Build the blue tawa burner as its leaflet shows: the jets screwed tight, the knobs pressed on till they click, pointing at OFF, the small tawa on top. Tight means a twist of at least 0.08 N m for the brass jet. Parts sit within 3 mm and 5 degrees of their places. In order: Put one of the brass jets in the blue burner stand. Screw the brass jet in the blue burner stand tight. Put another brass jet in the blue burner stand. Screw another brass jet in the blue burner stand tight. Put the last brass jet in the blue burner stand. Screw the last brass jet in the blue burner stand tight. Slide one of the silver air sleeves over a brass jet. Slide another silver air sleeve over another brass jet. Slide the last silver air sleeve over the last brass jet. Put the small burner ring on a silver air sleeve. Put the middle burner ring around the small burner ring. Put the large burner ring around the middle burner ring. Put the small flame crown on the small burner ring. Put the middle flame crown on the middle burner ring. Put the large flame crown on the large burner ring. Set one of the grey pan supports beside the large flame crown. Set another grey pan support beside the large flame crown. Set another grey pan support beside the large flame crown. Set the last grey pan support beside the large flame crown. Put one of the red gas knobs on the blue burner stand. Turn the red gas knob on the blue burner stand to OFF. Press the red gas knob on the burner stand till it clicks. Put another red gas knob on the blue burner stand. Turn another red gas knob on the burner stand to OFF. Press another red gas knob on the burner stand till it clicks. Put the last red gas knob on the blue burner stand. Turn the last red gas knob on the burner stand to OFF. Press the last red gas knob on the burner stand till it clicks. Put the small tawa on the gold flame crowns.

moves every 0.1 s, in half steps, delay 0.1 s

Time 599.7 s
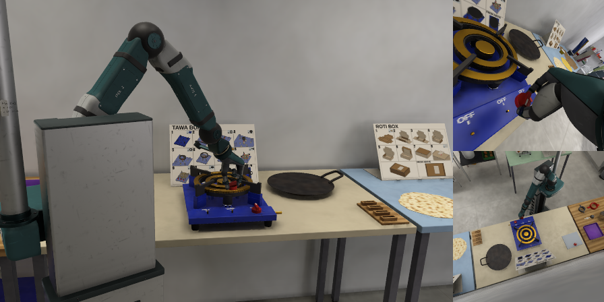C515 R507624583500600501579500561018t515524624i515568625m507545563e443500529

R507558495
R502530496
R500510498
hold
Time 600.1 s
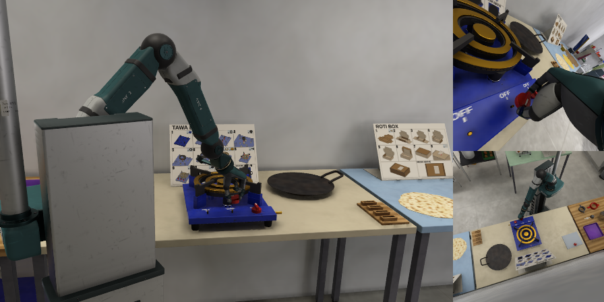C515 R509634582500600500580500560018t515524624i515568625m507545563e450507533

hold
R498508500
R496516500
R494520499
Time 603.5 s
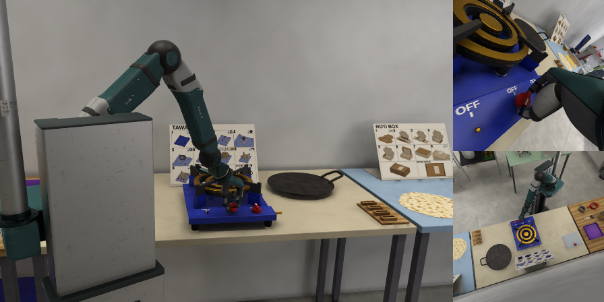C515 R507642582500600500579500561017t514524624i515568625m507545563e454511536

hold
R498504500
R498502500
R502498502
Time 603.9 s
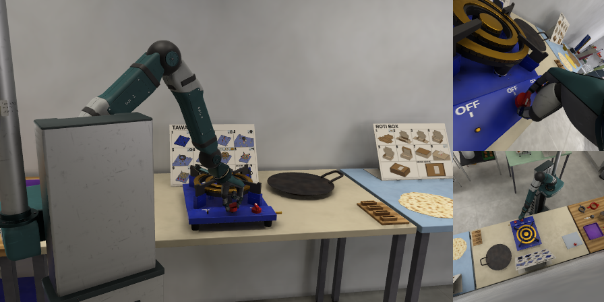C515 R507642582500600500579500561017t514524624i515568625m507545563e454512536

R500496500
R498498498
R498502498
R500504500
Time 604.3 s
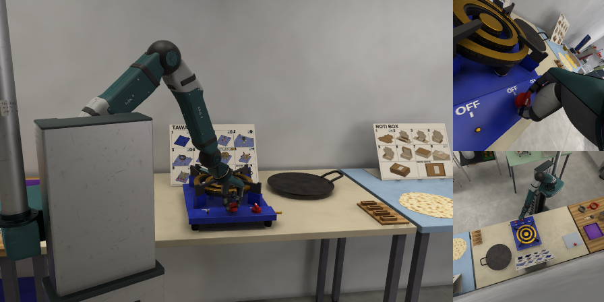C515 R507642582500600500579500561017t514524624i515568625m507545563e454511536

R500504500
Rt503517496
R500498498
hold
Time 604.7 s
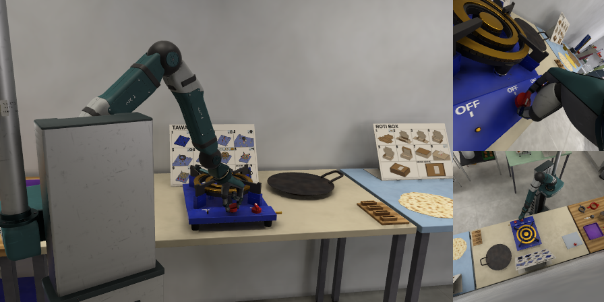C515 R507643582500600500579500561017t514524624i515568625m507545563e454512537

hold
R500500500
R500502500
hold
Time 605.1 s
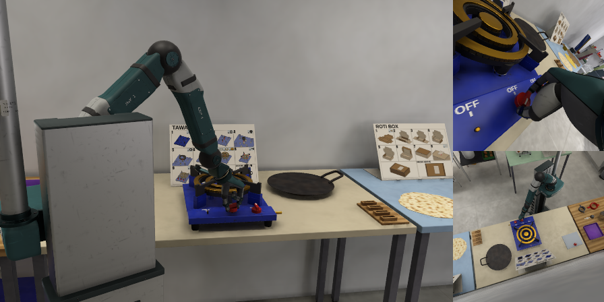C515 R507642582500600500579500561017t515524624i515568625m507545563e454512536

R500502500
hold
R500502500
R498502500
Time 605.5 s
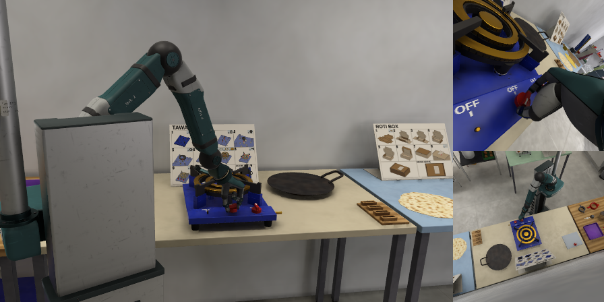C515 R507643582500600500579500561017t515524624i515568625m507545563e454512537

R500502500
R500504500
hold
R500502500
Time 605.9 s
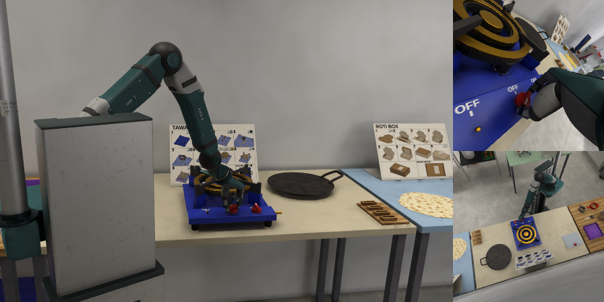C515 R507644582500600500579500561017t515524624i515568625m507545563e455513537

R498502500
R498502500
R500504500
hold
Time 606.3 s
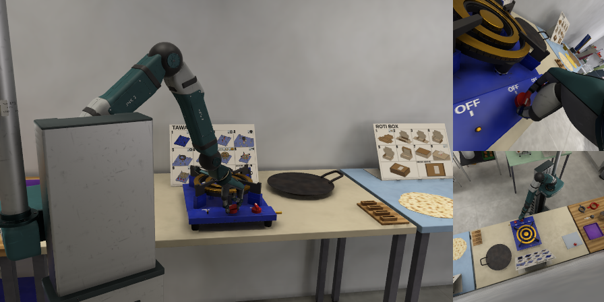C515 R507644582500600500579500561017t515524624i515568625m507545563e455513537

R500502500
R498502500
R498504500
R500504500
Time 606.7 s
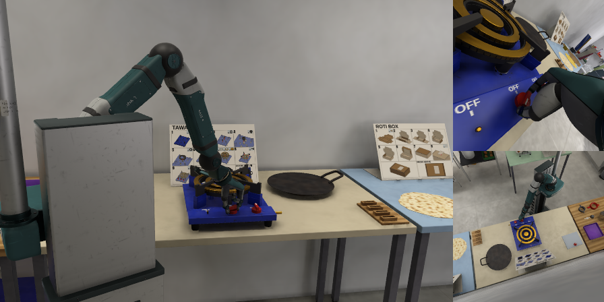C515 R507644582500600500579499561017t515524624i515568625m507545563e455513537

R500504500
hold
R500502500
hold
hold
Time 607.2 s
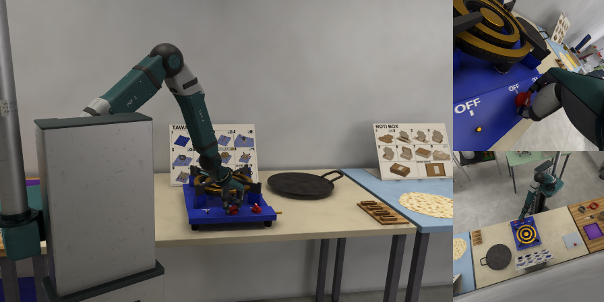C515 R507645582500600500579500561017t515524624i515568625m507545563e455514537

hold
R500500500500500500500
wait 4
R500498500506512505500
R500496498513524509500
R500496498517528512500
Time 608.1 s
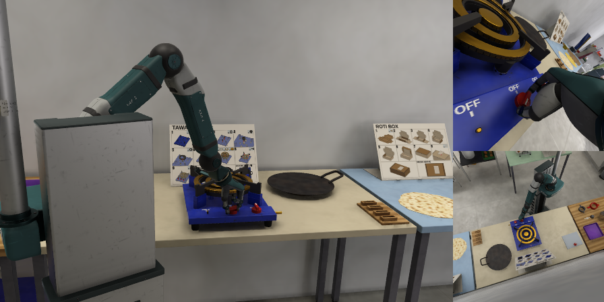C515 R507645582498600503583500556017t515524624i515568625m507545563e455513537

R500496496517528510500
R500498496517528508500
R500500496519528508500
R500500496519528508500
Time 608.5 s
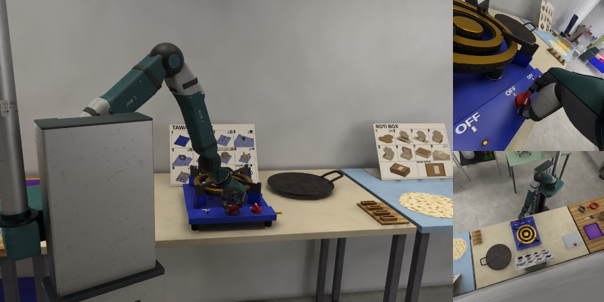C515 R507644582493598518593500538017t515524624i515568625m507545563e456513536

R498502496521526506500
R498502498522526504500
R498502498524526505500
R498502496524524505500
